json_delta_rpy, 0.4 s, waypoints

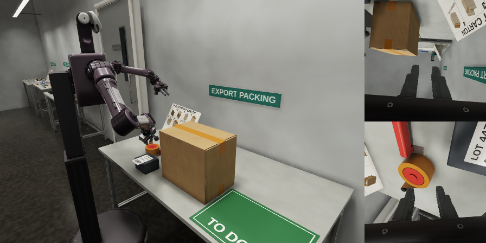R 336 -58 154, 24 57 -79, -86 -26 -45, 34. L 615 239 392, 10 -90 -42, 99 11 0, 20. Base. Camera -85 -1330 725, 45 84 -32, 88 -48 -3

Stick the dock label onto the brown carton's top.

{"right": {"position": {"x": -126.1, "y": -56.0, "z": 25.4}, "rotation": {"roll": 13.3, "pitch": -22.1, "yaw": -10.9}}, "left": {"position": {"x": 1.4, "y": 0.5, "z": -1.1}}, "base": {"forward": 0.1, "left": 0.0, "turn_left": 0.0}}
